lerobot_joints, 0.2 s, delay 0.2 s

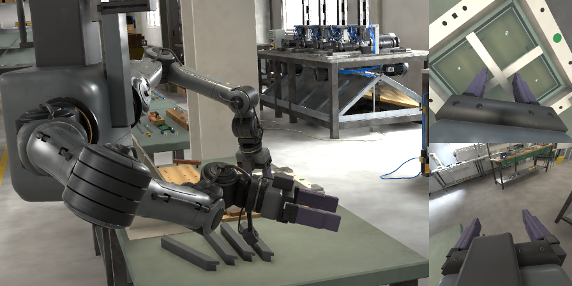R joints 91 59 -121 136 39 -73 68, 536 -202 215, 97 0 -26, 0 -100 0, 94. L joints 17 102 -36 114 -66 -16 -4, 339 599 49, 13 31 -94, 92 -38 1, 56. Torso joints 409. Base. Camera 508 -1308 575, -15 97 -20, 99 14 -6
{"right_j1.pos": 91.4, "right_j2.pos": 59.0, "right_j3.pos": -121.4, "right_j4.pos": 136.4, "right_j5.pos": 39.5, "right_j6.pos": -72.9, "right_j7.pos": 67.6, "right_grip.pos": 100, "left_j1.pos": 16.6, "left_j2.pos": 102.2, "left_j3.pos": -36.5, "left_j4.pos": 113.6, "left_j5.pos": -65.9, "left_j6.pos": -16.2, "left_j7.pos": -3.9, "left_grip.pos": 59, "t1.pos": 408.5, "forward.pos": 0.0, "left.pos": 0.0, "turn_left.pos": 0.0}

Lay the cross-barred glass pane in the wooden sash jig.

{"right_j1.pos": 91.4, "right_j2.pos": 59.0, "right_j3.pos": -121.4, "right_j4.pos": 136.3, "right_j5.pos": 39.5, "right_j6.pos": -72.9, "right_j7.pos": 67.6, "right_grip.pos": 100, "left_j1.pos": 16.4, "left_j2.pos": 101.7, "left_j3.pos": -36.0, "left_j4.pos": 113.6, "left_j5.pos": -66.5, "left_j6.pos": -17.1, "left_j7.pos": -3.6, "left_grip.pos": 75, "t1.pos": 408.8, "forward.pos": 0.1, "left.pos": 0.1, "turn_left.pos": 0.0}
